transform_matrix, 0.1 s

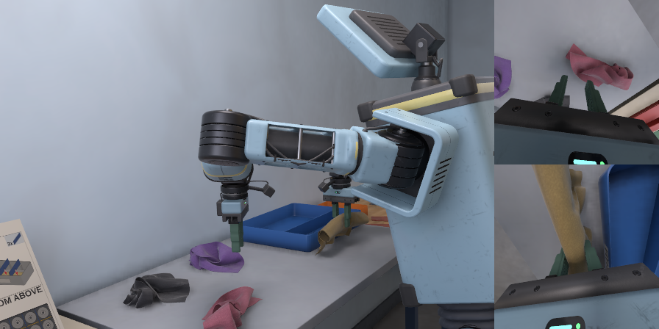R 423 -288 86, 0 0 -100, 100 1 0, 28. L 432 250 153, 0 -1 -100, -47 88 -1, 34. Base. Camera -379 1241 534, 61 -78 -14, -79 -61 -5
right matrix: -0.008 1.000 -0.004 0.423 1.000 0.008 -0.002 -0.288 -0.002 -0.004 -1.000 0.086; gripper: 0.028
left matrix: -0.882 -0.471 0.005 0.432 -0.471 0.882 -0.008 0.250 0.000 -0.010 -1.000 0.153; gripper: 0.034
base: 0.000 0.000 0.000

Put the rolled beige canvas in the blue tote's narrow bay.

right matrix: -0.007 1.000 -0.003 0.425 1.000 0.007 -0.004 -0.313 -0.004 -0.003 -1.000 0.088; gripper: 0.023
left matrix: -0.882 -0.471 0.005 0.432 -0.471 0.882 -0.009 0.250 -0.001 -0.010 -1.000 0.153
